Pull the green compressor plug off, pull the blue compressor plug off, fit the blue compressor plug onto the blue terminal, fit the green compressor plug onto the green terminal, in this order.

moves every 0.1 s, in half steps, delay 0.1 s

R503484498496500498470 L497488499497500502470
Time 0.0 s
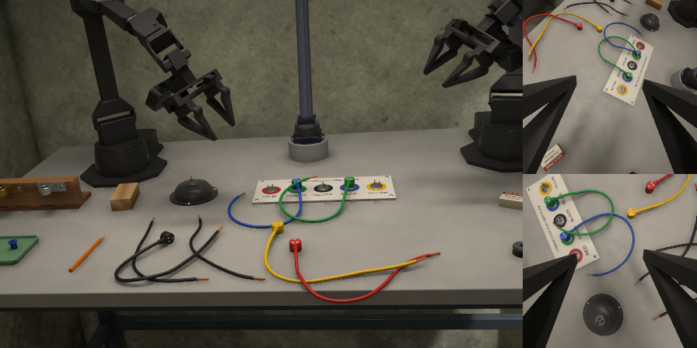C522 R475585516551585484450514415066 L577571516431572490476490596066

R522484501495492496500 L501502502497508502500
R553486506492478495500 L506522506497518499500
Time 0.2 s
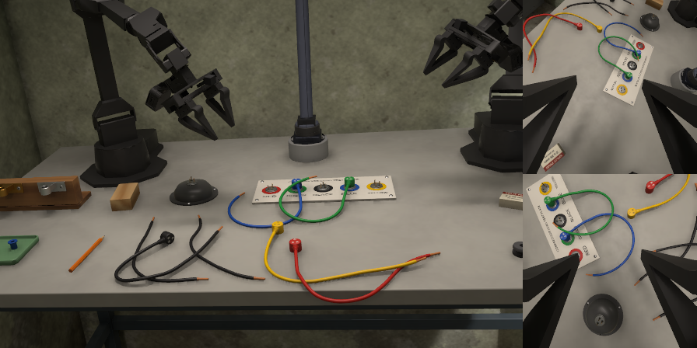C522 R475585516551585484450514415057 L577571516431572490476490596060

R591492515491460494500 L514552512496536498500
R622498527489442493500 L526576519494550494500
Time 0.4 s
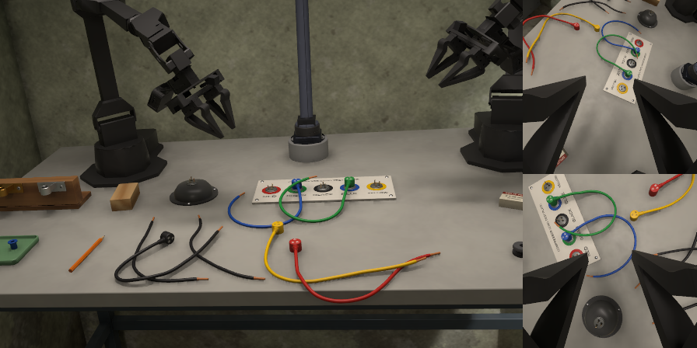C522 R478585517552584486455513412039 L577573517431572494482491598042

R637506534489432493500 L534590526493560492500
R644512537488426496500 L538596528490566492500
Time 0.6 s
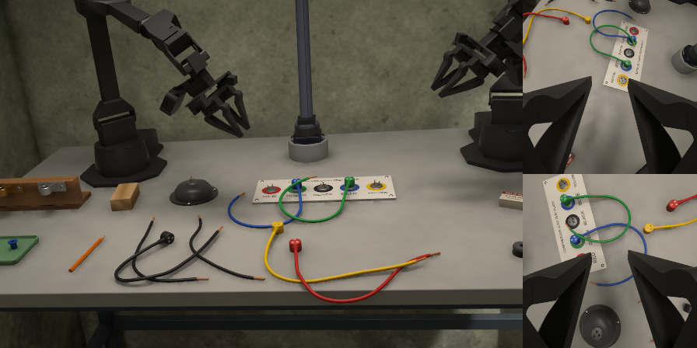C522 R487587519554584493470512405036 L580579519432574502497494600036

R645516538488426496500 L535592528493562492500
R648518539488424496500 L532580525493554492500
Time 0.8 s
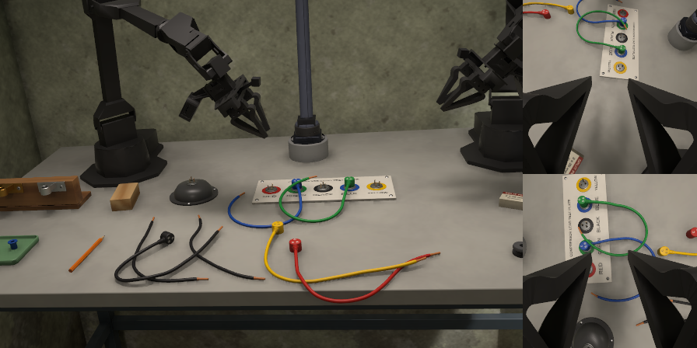C522 R498589522555584502491509401036 L583587521436576513516497599036

R644522541488424496500 L523562519494540494500
R640528542488424496500 L517542513495528496500
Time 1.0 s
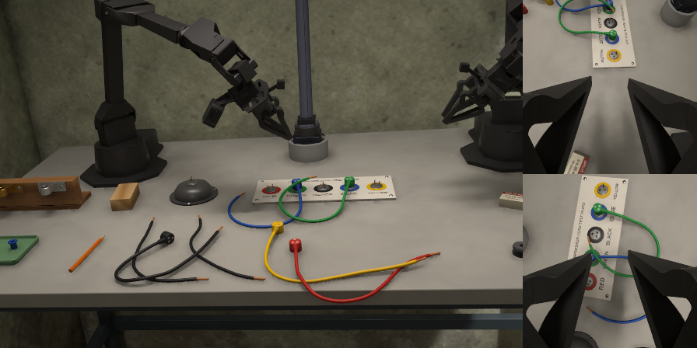C522 R509592525553584512512506401036 L585594523440577521531498595036

R634534540487424494500 L511526507496518498500
R629542539487424494500
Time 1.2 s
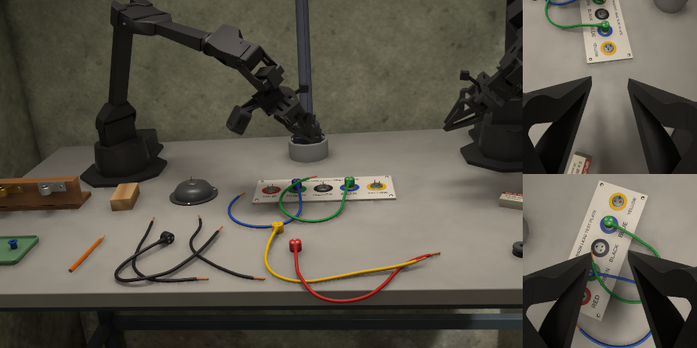C522 R520596528550584520533504406036 L586597524443578525538499592036

R612546535490430495500
R588550529491438496500
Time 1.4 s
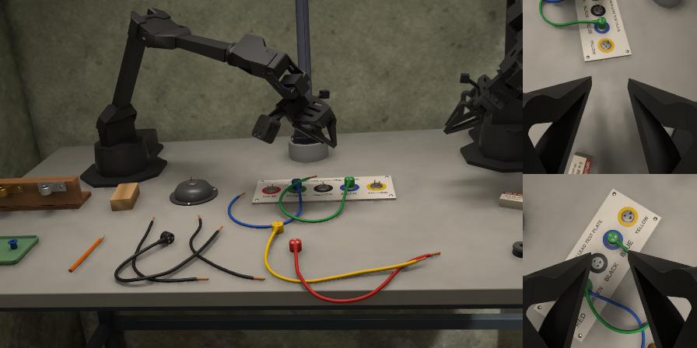C522 R529602531545585528552501414036 L587598525444579526541499591036

R559542520491452496500
R537526510492468495500
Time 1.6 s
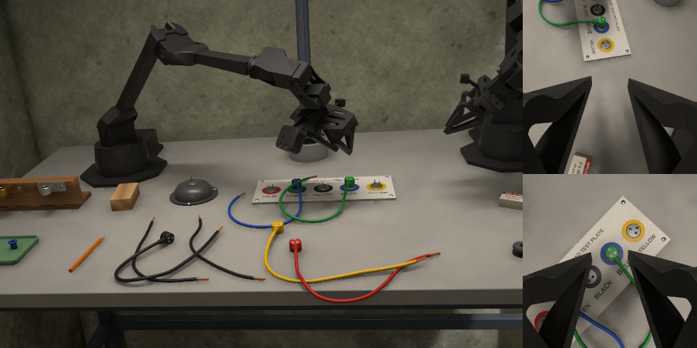C522 R536608534539585534565500424036 L587598525444579526541499591036

R523506503494480494500
R514492501
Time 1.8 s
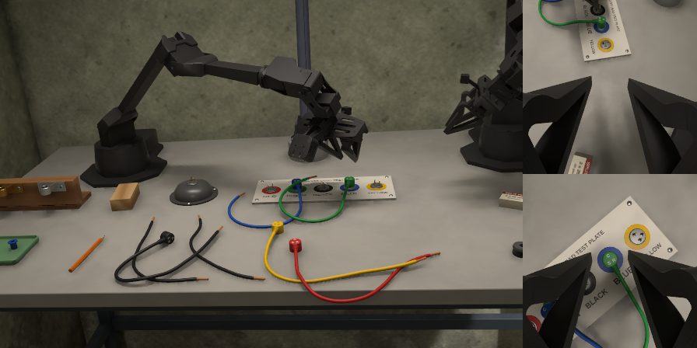C522 R538612535536586536572499430036 L587598525444579526541499591036

hold
hold
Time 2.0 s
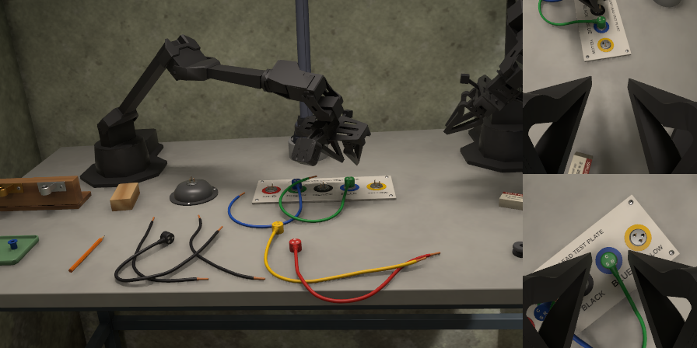C522 R538613535535586537573499432036 L587598525444579526541499591036

R509478499
R503494498500500496500
R497512495501502495500
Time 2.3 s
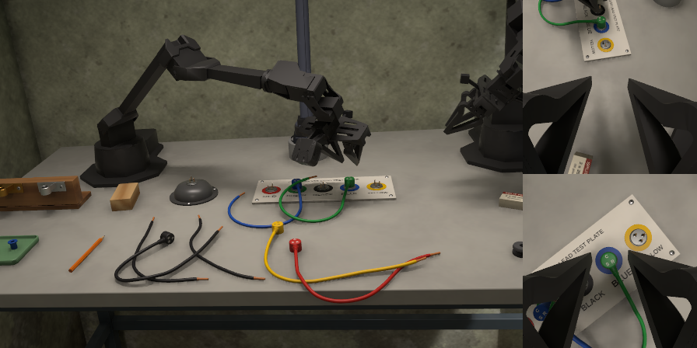C522 R538613535535586537574499432036 L587598525444579526541499591036

R497530495504502495500
R499538494
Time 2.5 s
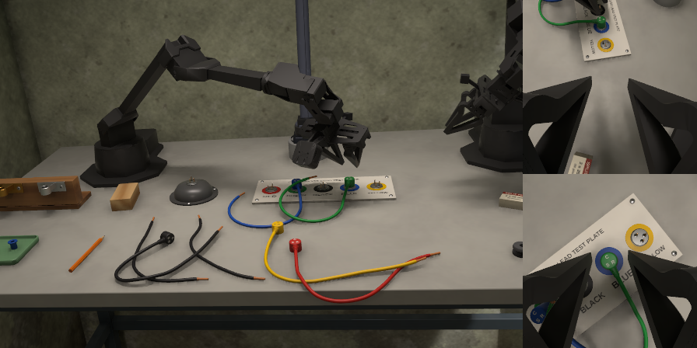C522 R538615535536586538574499432036 L587598525444579526541499591036

R502532496
R507524503
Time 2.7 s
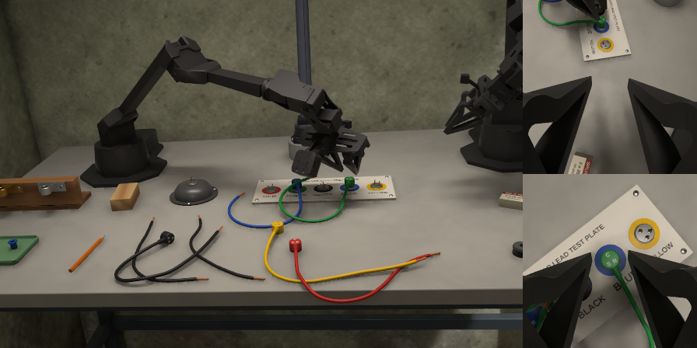C522 R538619535536585538573500432036 L587598525444579526541499591036

R508512505
hold
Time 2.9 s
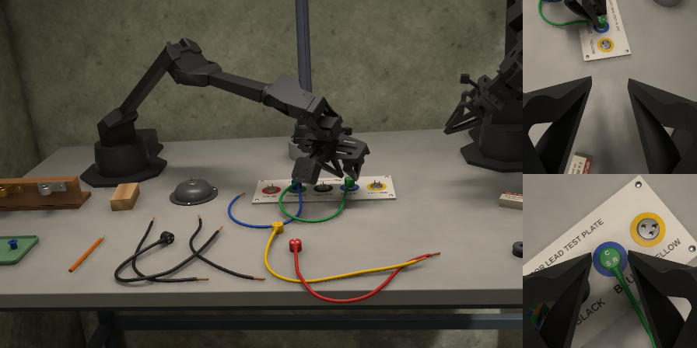C522 R538622535536585538573500431036 L587598525444579526541499591036

R509494506
hold
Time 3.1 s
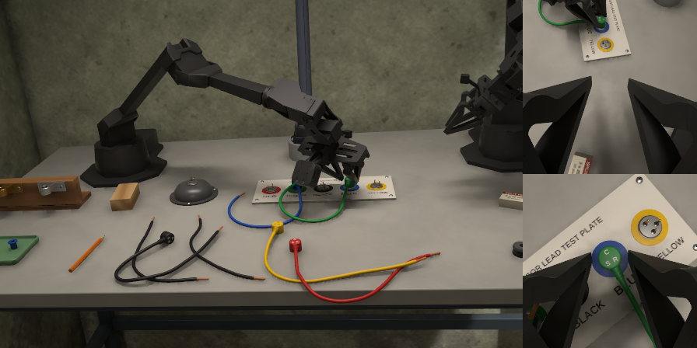C522 R538624535536585538573500431036 L587598525444579526541499591036

hold
R506486506500498496464
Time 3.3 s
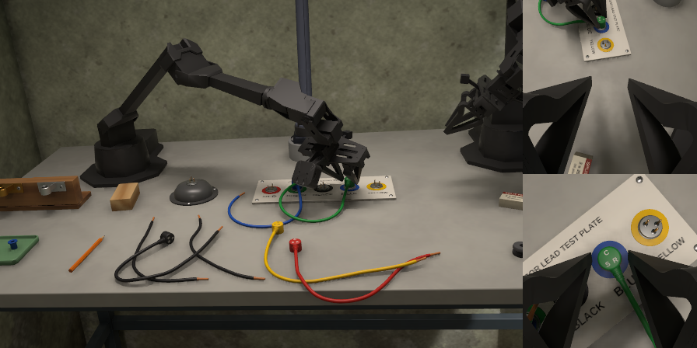C522 R538624535536585538572500431036 L587598525444579526541499591036

hold
hold
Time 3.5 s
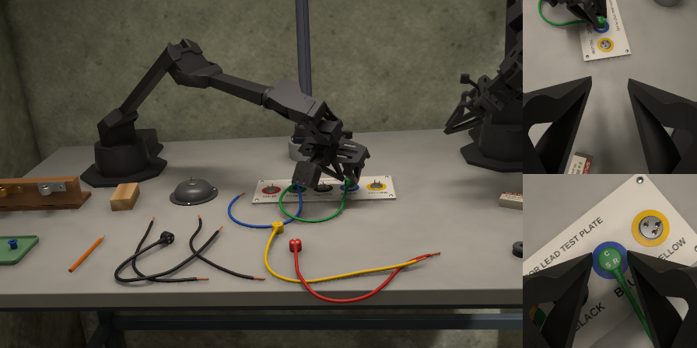C522 R538624535536585538573500431030 L587598525444579526541499591036

hold
hold
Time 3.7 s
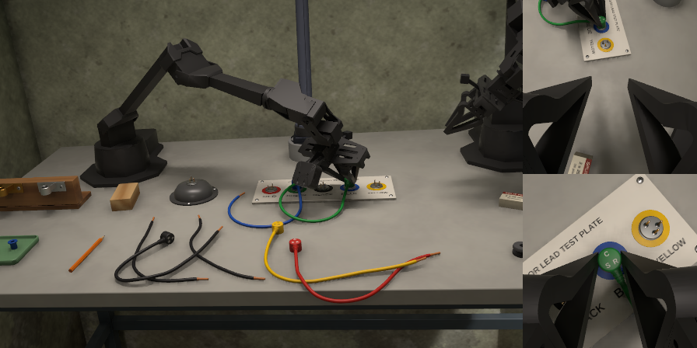C522 R538624535537585538573500431021 L587598525444579526541499591036

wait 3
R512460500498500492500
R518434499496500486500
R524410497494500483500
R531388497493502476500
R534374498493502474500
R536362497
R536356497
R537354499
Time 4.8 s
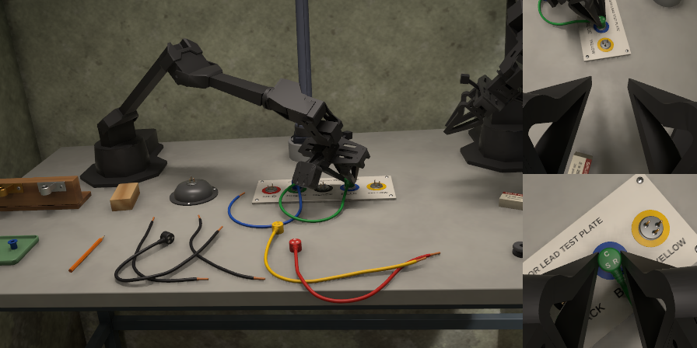C522 R538624535537585538572500431021 L587598525444579526541499591036

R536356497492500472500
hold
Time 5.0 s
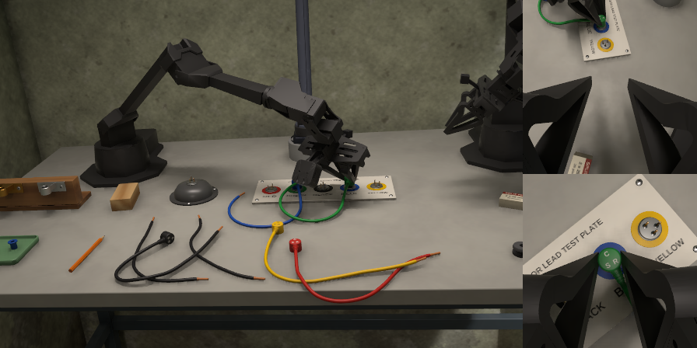C522 R538623535536585539572500431021 L587598525444579526541499591036

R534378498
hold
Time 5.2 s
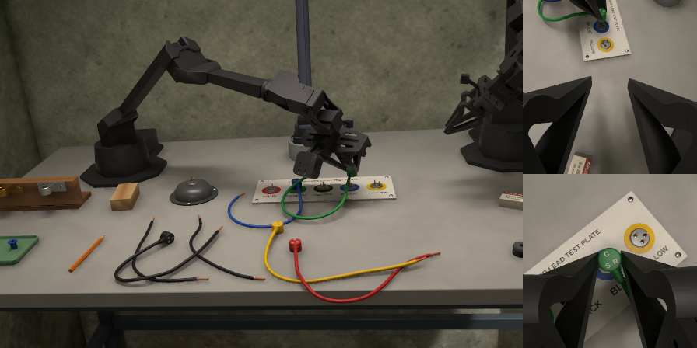C522 R540615535541583538572496431022 L587598525444579526541499591036

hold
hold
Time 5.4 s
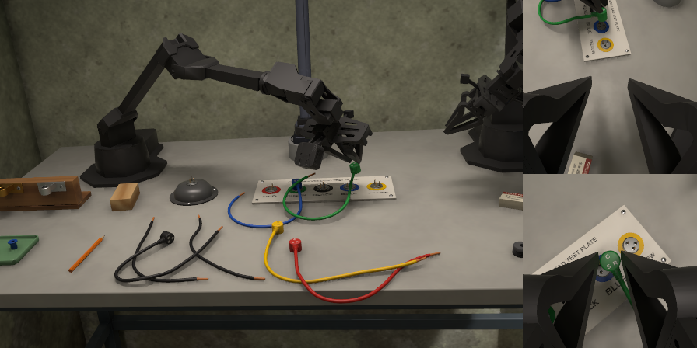C522 R541613535543582538572494431022 L587598525444579526541499591036

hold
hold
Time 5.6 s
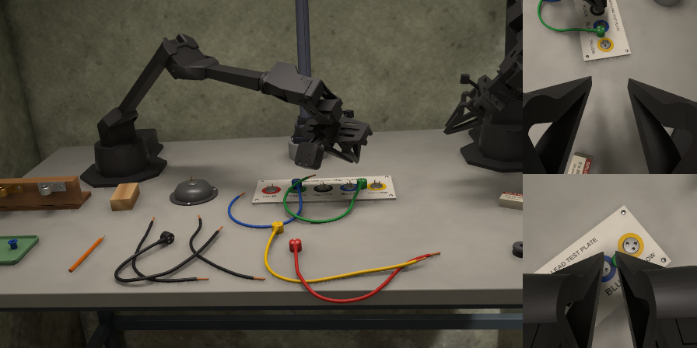C522 R541612535543582538572494431007 L587598525444579526541499591036

R517464494497504495535
R521484488498508501500
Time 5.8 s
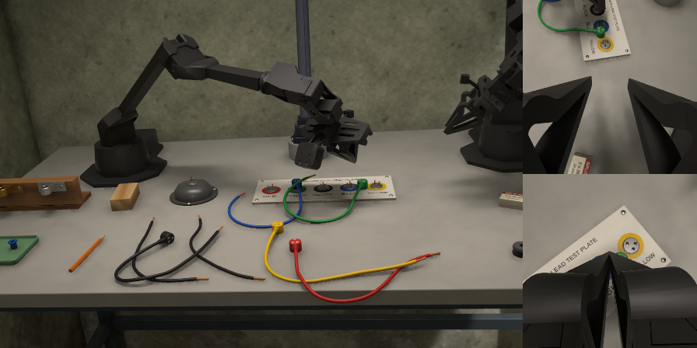C522 R541612535543582538572494431000 L587598525444579526541499591036

R523504484500512507500
R522522487499512510500
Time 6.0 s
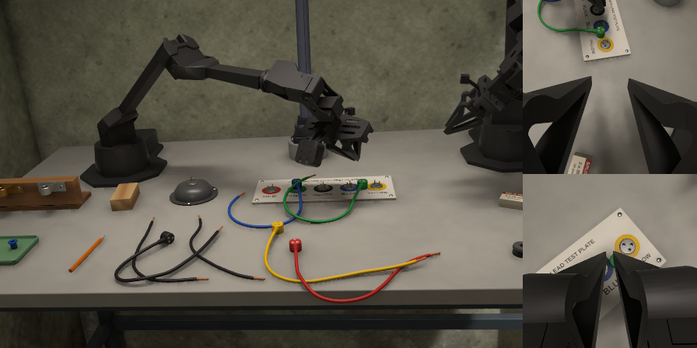C522 R542611534544582537570494429011 L587598525444579526541499591036

R519520493500510507500
R513516499499506503500
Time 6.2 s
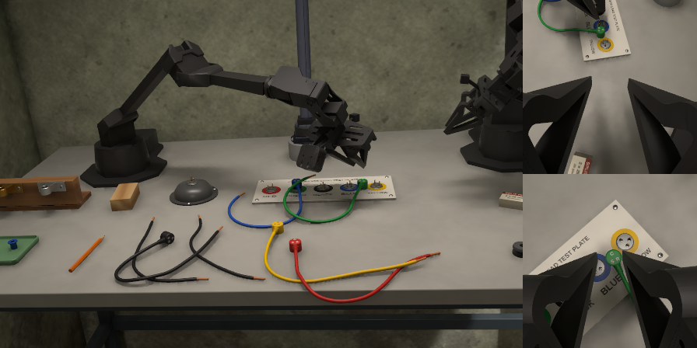C522 R543615532541584536568498426029 L587598525444579526541499591036

R510508501
R509498499498500497500
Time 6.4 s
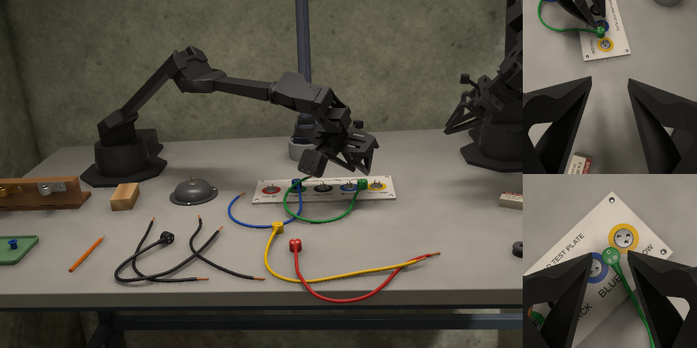C522 R543619532539585535566501425035 L587598525444579526541499591036

R507492500498498497500
hold
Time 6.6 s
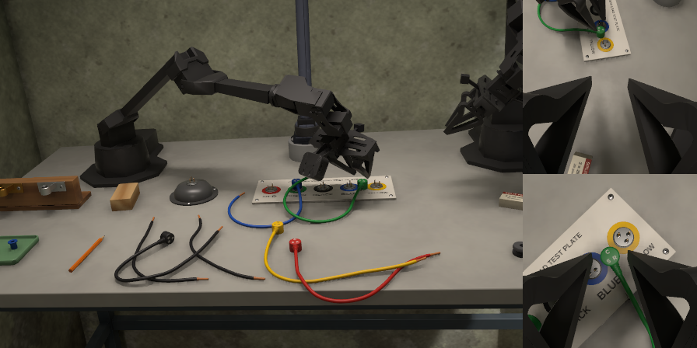C522 R544620532540585535566500425035 L587598525444579526541499591036

hold
hold
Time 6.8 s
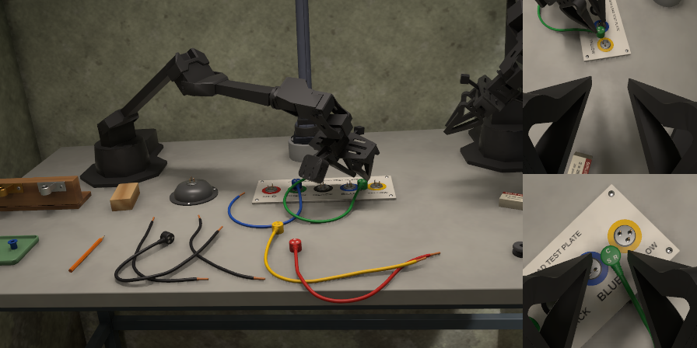C522 R543621532539585536566501425035 L587599525444579526541499591036

R514470501493500488496
R517468501491500482500
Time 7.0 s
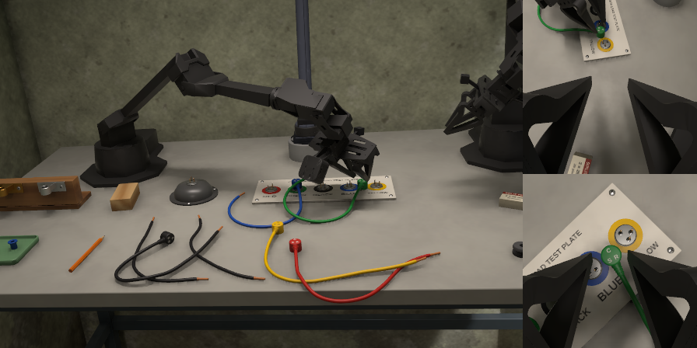C522 R543621532539585536566501425035 L587599525444579526541499591036

R515480502
R515480502494500487500
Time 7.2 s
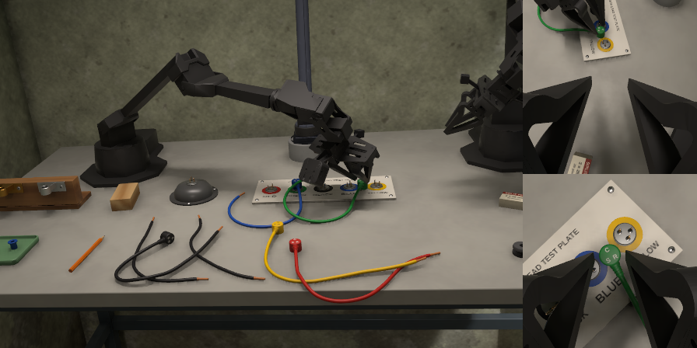C522 R544624532540585535566500425031 L587599525444579526541499591036

R514478503
R511476503496500493469
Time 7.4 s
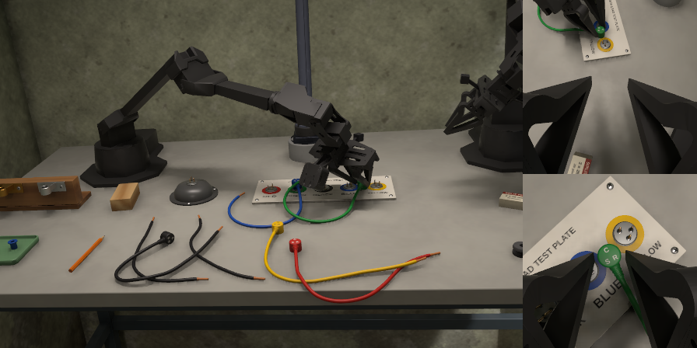C522 R544625532542584534566498425031 L587599525444579526541499591036

hold
hold
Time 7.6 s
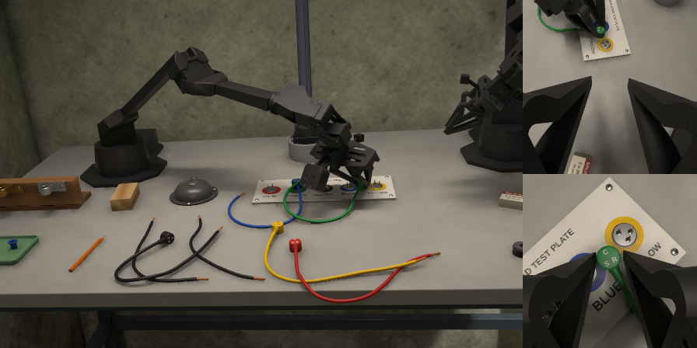C522 R545625532543584534565497424022 L587599525444579526541499591036

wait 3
R512432500495498491500
R515392498494498490500
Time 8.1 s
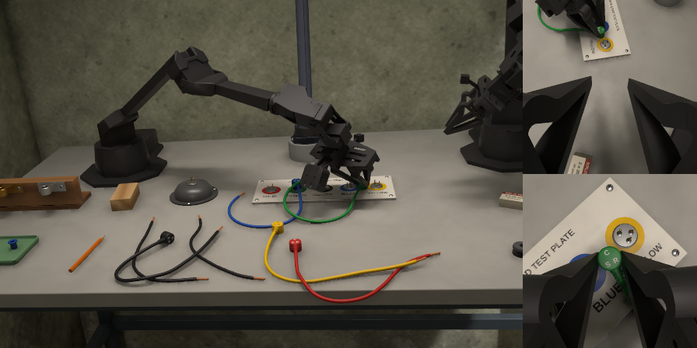C522 R545625532543584534565497424021 L587599525444579526541499591036

R514348501494496490500
R513314502493496488500
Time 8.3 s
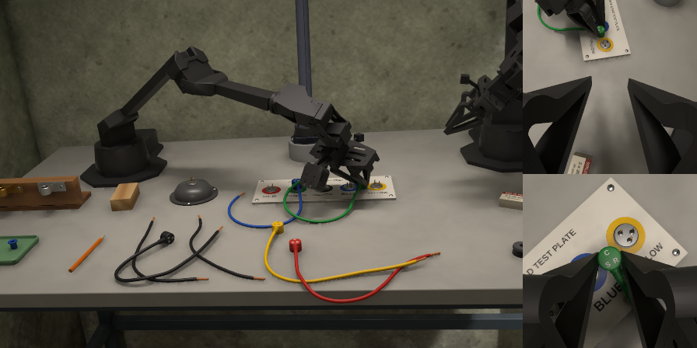C522 R544624532542584534566498425021 L587599525444579526541499591036

R498300501493494488500
R479306501 L493496497
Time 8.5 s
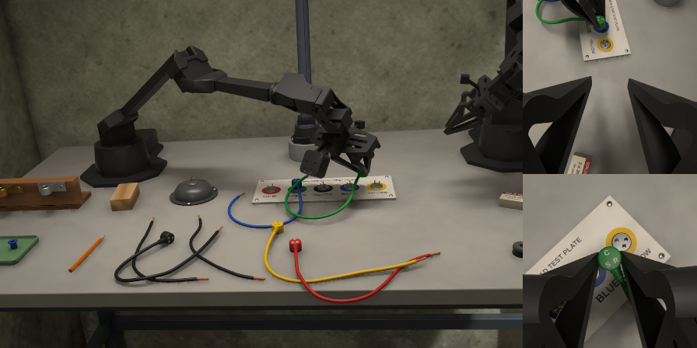C522 R545615532542584535566498425021 L587599525444579526541499591036

R447328504494494490500 L472496496497506502500
R416358504 L442494498494512501500
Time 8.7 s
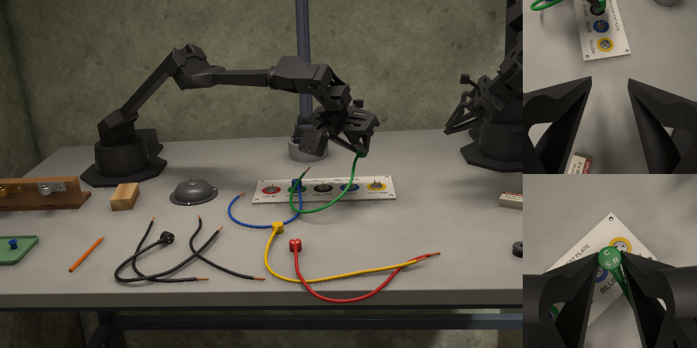C522 R544604533541584536568498426021 L587599525444579526541499591036

R385398507496498493500 L404496504490522499500
R367434508 L379498508487528498500
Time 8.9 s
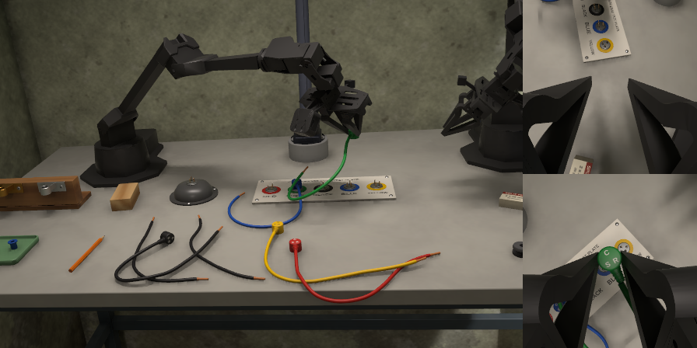C522 R539595534541584536569497428021 L585599525445579527543499590036

R360458512497500495500 L361502514487532498500
R359470515 L353506516487534498500
